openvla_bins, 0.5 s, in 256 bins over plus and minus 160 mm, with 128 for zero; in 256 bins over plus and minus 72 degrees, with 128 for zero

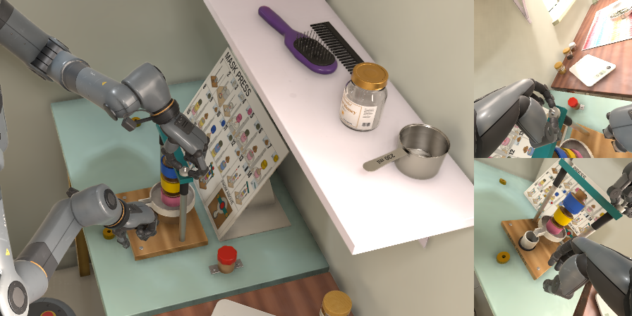R -232 179 1643, -8 73 68, 72 -43 54, 29, tips 16 24 123, 26 70 125, 6 69 124, -13 40 67. L -110 31 1596, -7 74 67, -93 -29 22, 9, tips 17 -28 108, 25 -61 109, 6 -45 65, -13 -42 58. Base. Camera 1350, 8 -73 -68

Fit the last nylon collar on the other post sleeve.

128 128 128 128 128 128 76 128 128 128 128 128 128 128 128 128 128 128 128 128 130 130 128 128 128 0 128 128 128 129 127 129 128 128 128 128 128 128 128 128 128
